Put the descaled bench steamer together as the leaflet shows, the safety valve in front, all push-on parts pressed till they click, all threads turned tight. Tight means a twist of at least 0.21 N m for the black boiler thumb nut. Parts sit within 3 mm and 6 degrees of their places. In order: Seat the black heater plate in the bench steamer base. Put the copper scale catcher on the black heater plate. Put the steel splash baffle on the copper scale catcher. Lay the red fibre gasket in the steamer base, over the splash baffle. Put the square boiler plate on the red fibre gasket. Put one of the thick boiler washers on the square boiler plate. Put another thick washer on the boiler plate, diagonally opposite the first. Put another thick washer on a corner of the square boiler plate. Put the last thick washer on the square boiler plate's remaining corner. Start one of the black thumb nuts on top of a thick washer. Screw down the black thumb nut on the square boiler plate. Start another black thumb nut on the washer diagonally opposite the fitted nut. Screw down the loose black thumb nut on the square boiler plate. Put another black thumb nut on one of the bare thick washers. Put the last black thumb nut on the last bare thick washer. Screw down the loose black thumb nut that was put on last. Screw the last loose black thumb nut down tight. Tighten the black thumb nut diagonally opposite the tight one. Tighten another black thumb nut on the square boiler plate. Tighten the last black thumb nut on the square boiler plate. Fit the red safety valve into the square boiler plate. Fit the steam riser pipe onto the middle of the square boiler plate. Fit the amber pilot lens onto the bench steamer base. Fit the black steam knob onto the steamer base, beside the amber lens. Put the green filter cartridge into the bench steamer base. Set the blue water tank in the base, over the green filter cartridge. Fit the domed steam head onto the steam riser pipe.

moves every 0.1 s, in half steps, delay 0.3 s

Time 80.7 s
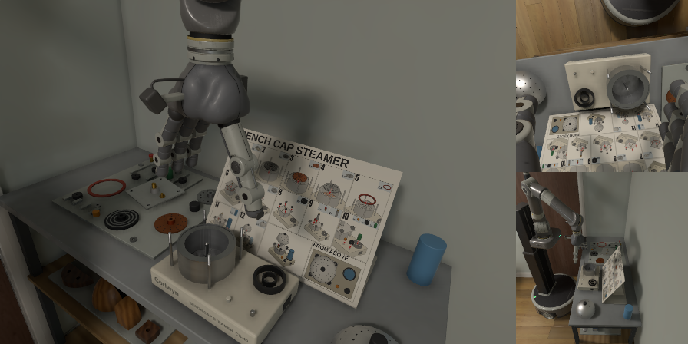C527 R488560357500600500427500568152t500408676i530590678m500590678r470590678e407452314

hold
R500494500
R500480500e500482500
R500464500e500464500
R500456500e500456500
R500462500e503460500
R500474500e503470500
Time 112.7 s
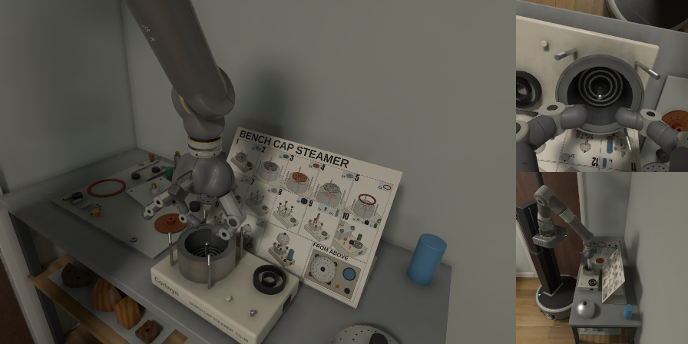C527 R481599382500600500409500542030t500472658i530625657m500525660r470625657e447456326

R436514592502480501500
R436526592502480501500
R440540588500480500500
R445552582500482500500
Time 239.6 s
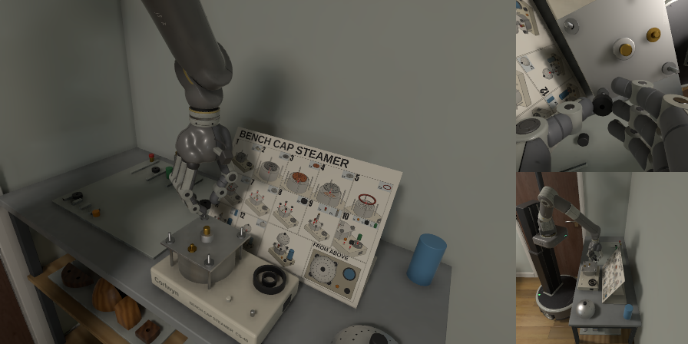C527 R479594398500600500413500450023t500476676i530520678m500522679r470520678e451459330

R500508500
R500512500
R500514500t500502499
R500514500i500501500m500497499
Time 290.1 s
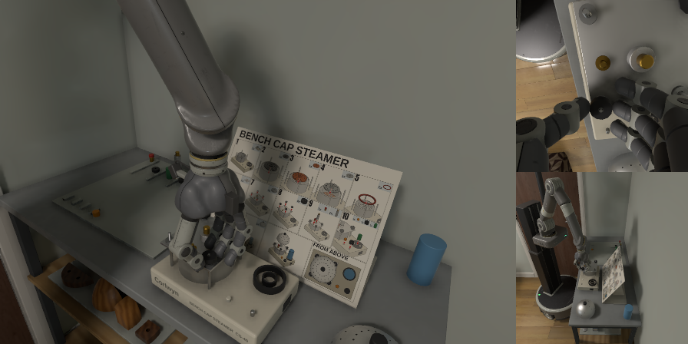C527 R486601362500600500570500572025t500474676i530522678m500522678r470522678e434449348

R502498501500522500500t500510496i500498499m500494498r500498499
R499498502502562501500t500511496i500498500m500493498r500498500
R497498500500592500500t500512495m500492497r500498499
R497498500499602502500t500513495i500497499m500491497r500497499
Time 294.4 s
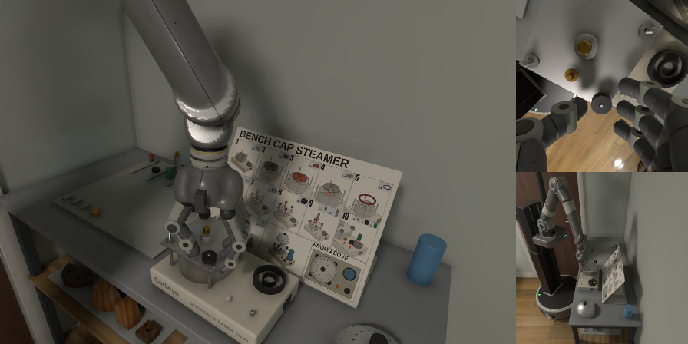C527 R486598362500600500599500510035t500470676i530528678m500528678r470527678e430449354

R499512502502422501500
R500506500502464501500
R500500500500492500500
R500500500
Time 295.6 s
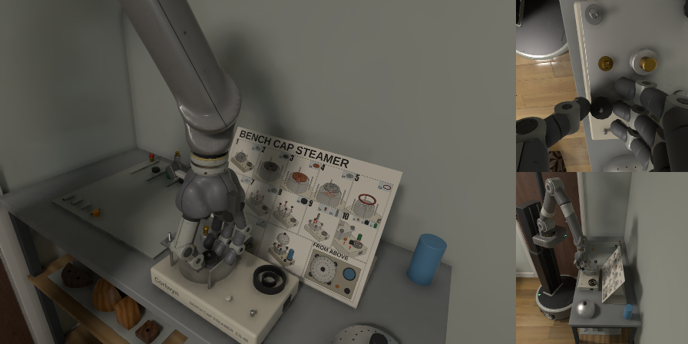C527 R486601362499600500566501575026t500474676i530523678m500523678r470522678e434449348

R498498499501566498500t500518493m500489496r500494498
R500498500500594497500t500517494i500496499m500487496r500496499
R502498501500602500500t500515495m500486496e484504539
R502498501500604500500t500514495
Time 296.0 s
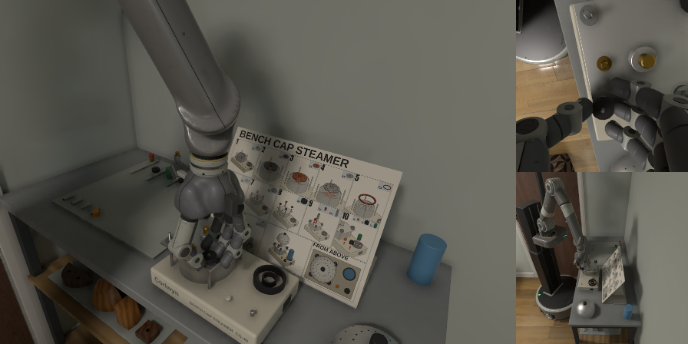C527 R486601361500600500581500558022t500478674i530515675m500524678r470514675e433449349

R503498503500604500500t500511496i500501501m500486496r500501501
R502498501500604500500t500509497i500502502m500489498r500502502
R503500500499604502500t500508498i500503502m500490498r500503502
R503500500499604502500t500506498i500503501m500491498r500503501
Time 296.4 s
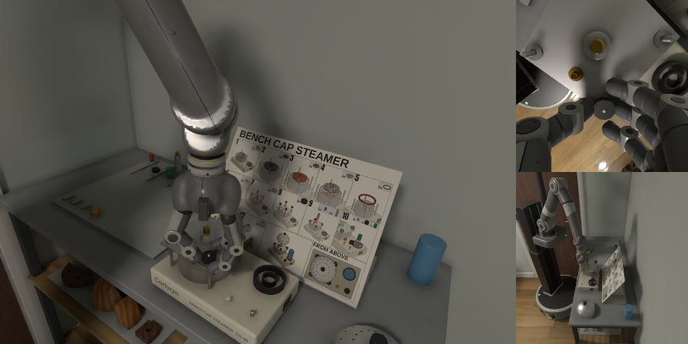C527 R485601362500600500599500485022t500479675i530513675m500524678r470512675e430450358

R503500500500604500500t500504499i500503501m500492498r500503501
R500500500500602500500t500503499i500504501m500494498r500504501
R500500500500602500500t500502500
R502502501500602500500t500502499i500503500m500495498
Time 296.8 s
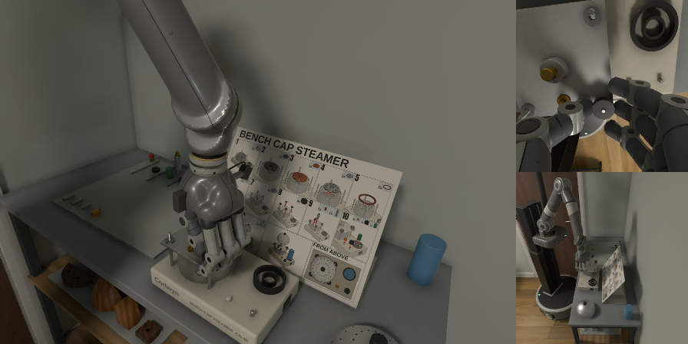C527 R486601362500600500558500419023t500477676i530517677m500524679r470516677e428453366

R502502501498602499500t500502499m500494498r500502500
R500502500498578499500i500501500r500501500
R500500500500536500500t500505498i500499500m500493498r500499500
Rt500508497i500497499m500490497r500497499
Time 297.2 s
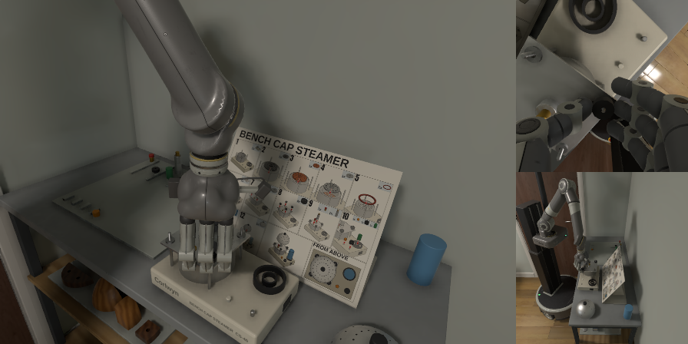C527 R486601362500600500483500401024t500476676i530520677m500524678r470519677e424456375

R500500500500500500500t500509497i500496499
hold
R500500500
Rm500489497r500499500
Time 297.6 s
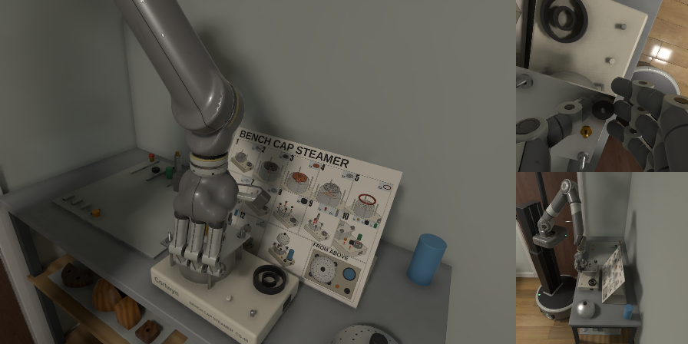C527 R486601362500600500468500405023t500477675i530518677m500524678r470517677e424457378

Rt500507498m500490497
hold
Rt500506498i500501500
Rm500491498r500501500
Rt500505498
hold
Rt500505499
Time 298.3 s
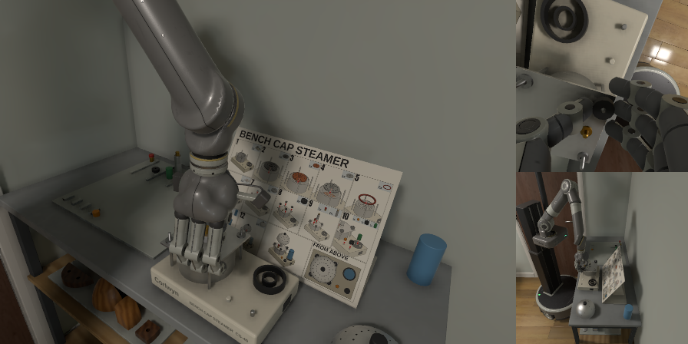C527 R486601362500600500468500405023t500477675i530517676m500524678r470516676e424457378

hold
Rt500503499m500495499
Rt500501500m500499500
Rt500499500i500501500m500501500r500501500
Rt500497500i500503500m500503500r500503500
Rt500496499i500505500m500504499r500505500
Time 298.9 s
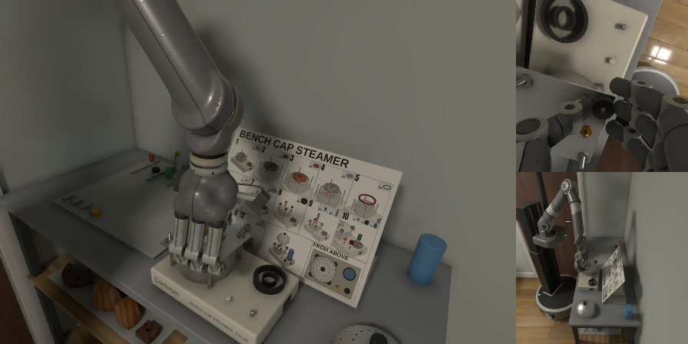C527 R486601362500600500468500405024t500477676i530517676m500524679r470517676e424457378

Rt500495500i500507501m500504500r500507501
Ri500506501m500502500r500507501
Rt500497500i500505501r500506501
R498496499500480500500t500498500r500504501
R500490497500440500500i500502501m500499500
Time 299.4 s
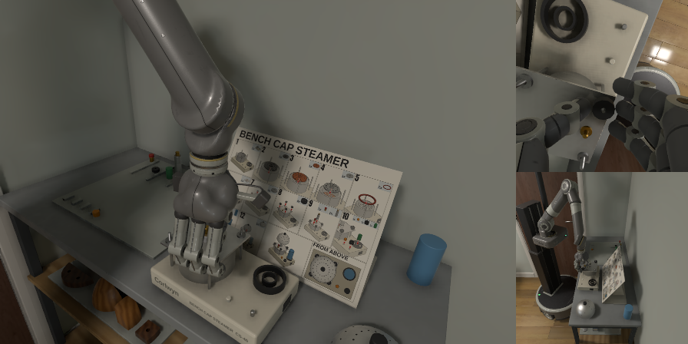C527 R486601362500600500468500405033t500472675i530523677m500529678r470523677e424457378

R500486494500410500500i500502501
R500488497502398501500r500501500
R500492500500398500500
R502496501500398500500
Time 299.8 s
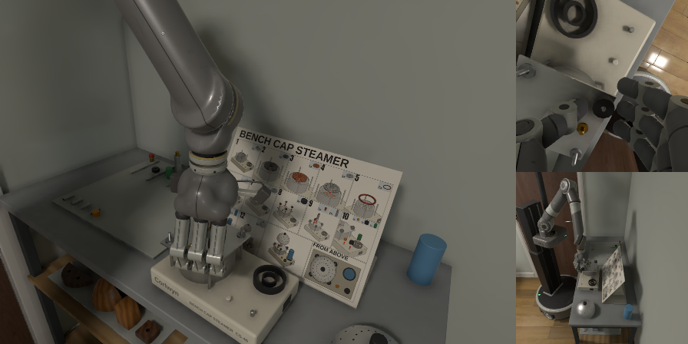C527 R486600362500600500498500400035t500470676i530527678m500528678r470527678e424454372

R500498500500398500500
R501500498500398500500
R500500500500400500500
R502500501500400500500
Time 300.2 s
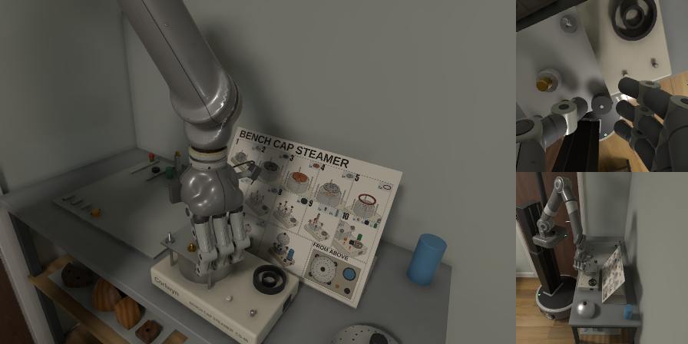C527 R486599362500600500569500428034t500470676i530528678m500528678r470528678e427450362

R502498501500398500500
R500498500500398500500
R499500502502398501500
R499500502502398501500
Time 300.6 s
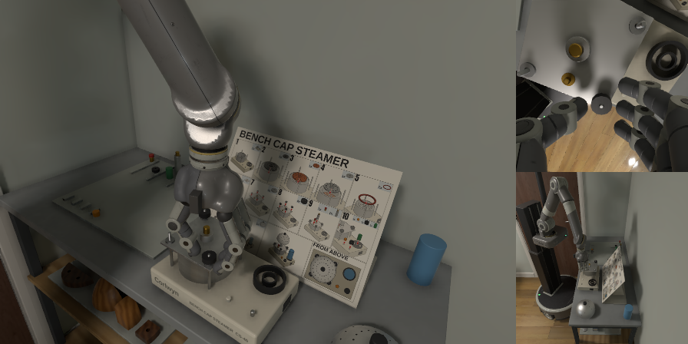C527 R486599362500600500600500497034t500470676i530528678m500528678r470528678e429449355

R500500500500398500500
R498500499500400500500
R500500500500400500500
R500500500500398500500
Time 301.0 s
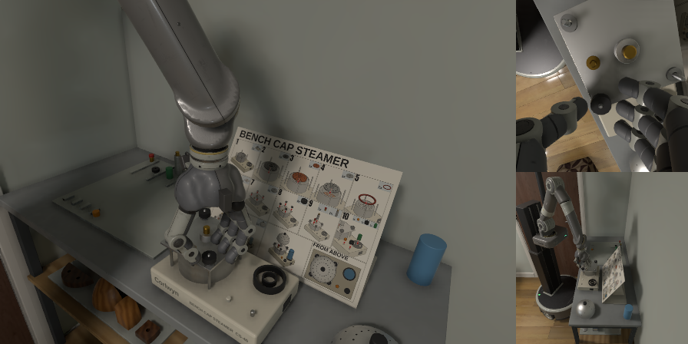C527 R486598362500600500572500569034t500470676i530528678m500528678r470528678e432448348

R500500500500398500500
R497498500500398500500
R497500500500398500500e508500478
R498504499500400500500
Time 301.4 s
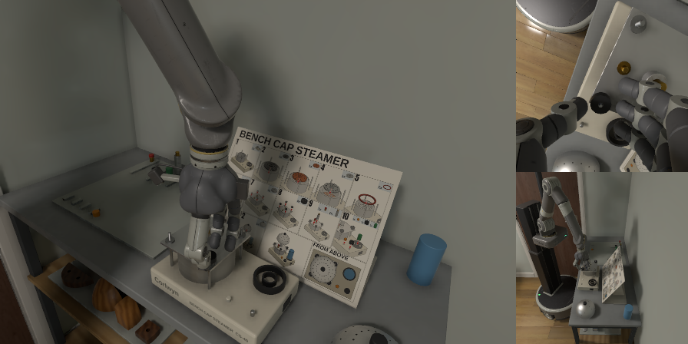C527 R486598362500600500502500600034t500470676i530528678m500528678r470528678e434448341

R500510500500400500500
R501514498500398500500
R498514499500418500500
R500506500500460500500
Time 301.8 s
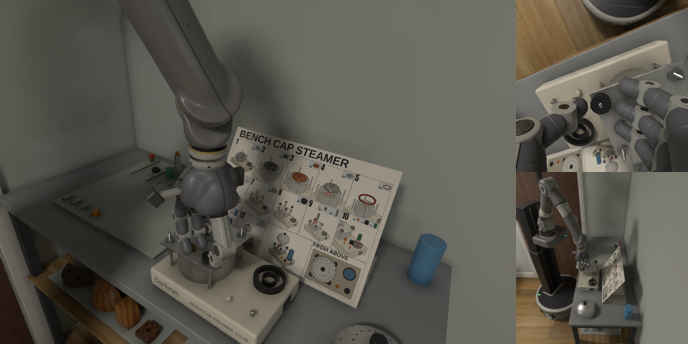C527 R486599362500600500431500573034t500470676i530528678m500528678r470528678e436449336

R500500500500490500500
hold
hold
Rt500504500i500494500m500494500r500495500
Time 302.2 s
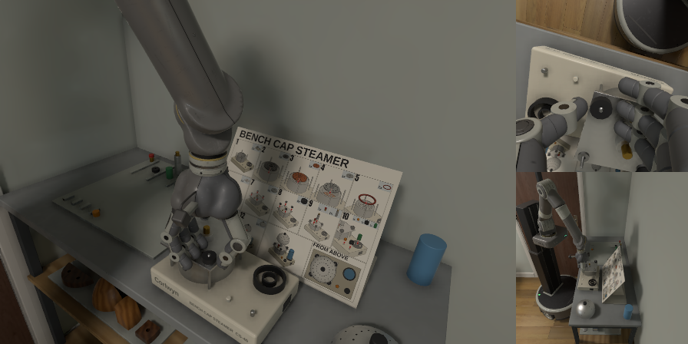C527 R486601362500600500406500533034t500470676i530528678m500528678r470528678e439450333

hold
Rt500504500i500494500m500494500
Rt500504500r500496500
Rt500503499i500498499m500497499r500499500
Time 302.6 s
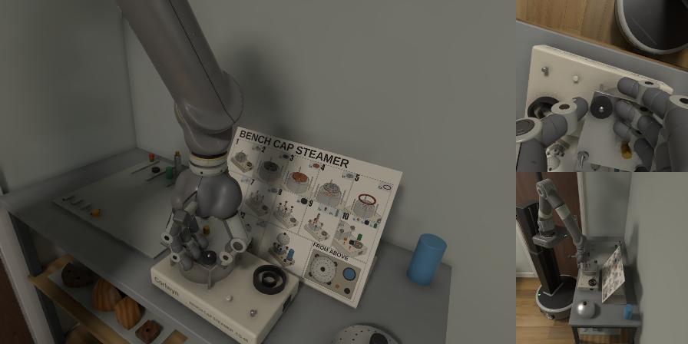C527 R486601362500600500406500533028t500473676i530524678m500524678r470525678e439450333

Rt500513495i500493497m500492497r500494498
Rt500521491i500489496m500487495r500490496
Rt500520492i500491497
R497500500502520501500t500518494m500486496r500495499
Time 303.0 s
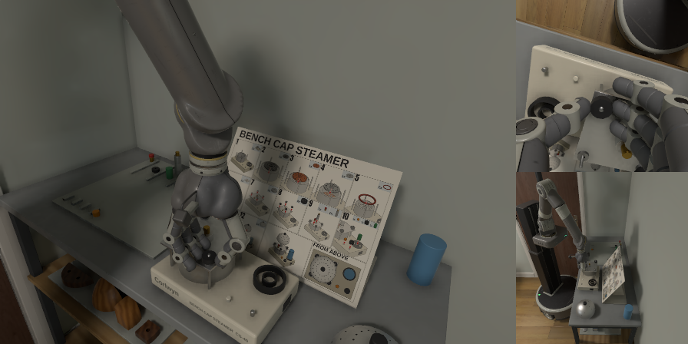C527 R486601362500600500406500533024t500475675i530519677m500522678r470521677e439450333

R497500500502560501500t500515495
R498500499500590500500t500513496i500501501m500487496r500501501
R498500499498602499500t500510497i500502502m500489497r500502501
R497500500498604499500t500507498i500504502m500490497r500504501
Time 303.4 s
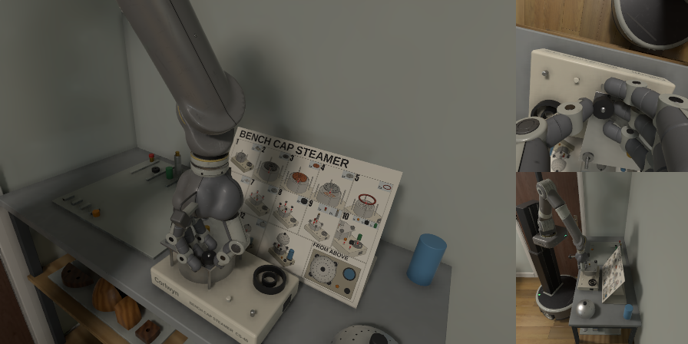C527 R486601361499600501414499552022t500478675i530511674m500523679r470513675e439450334

R497500500500604500500t500505498i500504501m500491497r500504501
R497500500500604500500t500503499i500504501m500492498r500504501
R499500502499602502500t500502499m500493498r500503501
R499500502499602502500t500503499m500491498e489502538
